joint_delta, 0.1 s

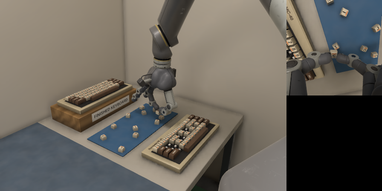R joints 7 41 -6 98 -4 43 -30, 638 -108 66, 6 0 -100, 100 5 6, 8, tips 0 -18 158, 30 117 163, 0 14 161, -30 117 163. Torso joints 813. Camera -16 405 497, 76 -51 -41, -56 -83 0

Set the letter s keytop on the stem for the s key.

R558464572570463466320497t500501499i500500500m500498499r500500500
